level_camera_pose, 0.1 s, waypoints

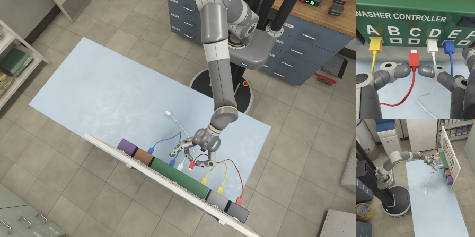R 14 921 93, -46 63 -63, -83 -6 55, 12, tips 0 -21 158, 30 95 176, 0 14 161, -30 95 176. Base. Camera 1162, -6 95 31, 100 6 0
R503730273454563437417494555012t500500500i500500500m500500500r500500500 B500500500

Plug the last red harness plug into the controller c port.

R503732273454563437417494555000t500508495i500500499m500488494
